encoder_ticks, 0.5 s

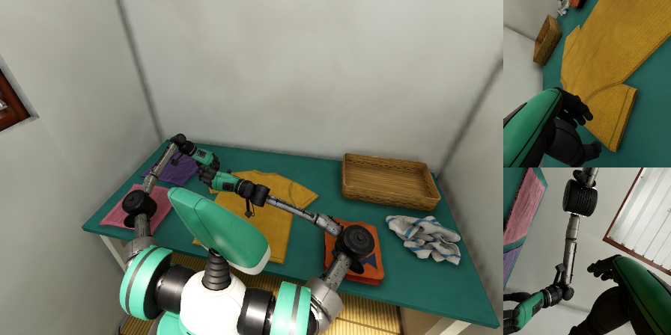R joints 121 32 -79 114 56 -10 -33, 535 173 1026, 76 64 -8, -62 76 21, 96, tips 15 -12 123, 21 106 124, 4 106 125, -13 107 122, -28 104 102. L joints 120 45 -75 51 116 -86 -84, 713 303 865, 28 0 -96, -4 100 -1, 34, tips 15 -22 125, 21 -71 125, 4 -71 125, -12 -72 122, -28 -74 109. Torso joints 55. Base. Camera -135 -209 1651, 74 25 -62, 30 -95 -4
3420,2407,1146,3340,2681,1934,1669,96,15,-12,123,21,106,124,4,106,125,-13,107,122,-28,104,102,3410,2556,1198,2625,3365,1066,1095,34,15,-22,125,21,-71,125,4,-71,125,-12,-72,122,-28,-74,109,55,0,0,2048

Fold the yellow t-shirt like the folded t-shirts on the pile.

3475,2293,1182,3293,3007,1563,1922,96,15,-12,123,21,106,124,4,106,125,-13,107,122,-28,104,102,3410,2556,1198,2626,3365,1065,1095,34,15,-23,125,21,-71,125,4,-71,126,-12,-72,122,-27,-74,109,55,0,0,2048
